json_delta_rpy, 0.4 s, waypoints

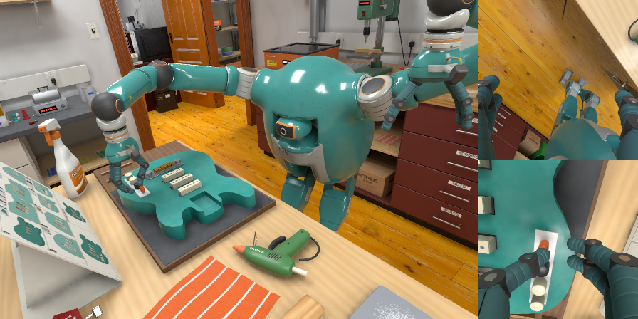R 612 -265 965, -1 -1 -100, 100 -4 -1, 19, tips 0 -18 145, 12 18 147, -12 17 147. L 286 380 1134, 0 1 -100, 50 -87 0, 126, tips 0 75 145, 12 -74 147, -12 -74 147. Base. Camera 959 438 1397, -67 -57 -48, -60 79 -11

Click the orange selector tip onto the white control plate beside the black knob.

{"right": {"position": {"x": 0.9, "y": -0.8, "z": -8.2}, "rotation": {"roll": -0.2, "pitch": 0.1, "yaw": 0.1}, "grip": 0.16, "thumb": {"thumb_x": 0.0, "thumb_y": -2.2, "thumb_z": 1.8}, "index": {"index_x": 0.0, "index_y": 0.6, "index_z": 0.0}, "middle": {"middle_x": 0.0, "middle_y": 0.6, "middle_z": -0.1}}, "left": {"position": {"x": 0.9, "y": -0.4, "z": -0.3}}, "base": {"forward": 0.0, "left": 0.1, "turn_left": 0.0}}
